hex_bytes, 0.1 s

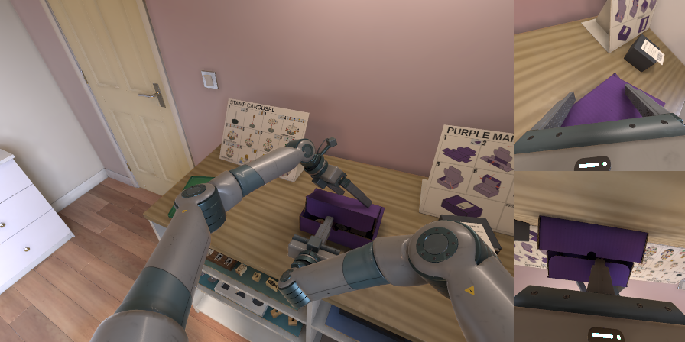R 155 667 563, 48 14 87, -87 0 49, 0. L 252 660 654, 67 74 -5, 39 -40 -83, 120. Base. Camera 755, -6 62 78, 99 10 0

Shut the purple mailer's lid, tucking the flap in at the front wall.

800800800800800800FF77F97EB8218008008000F5800800800
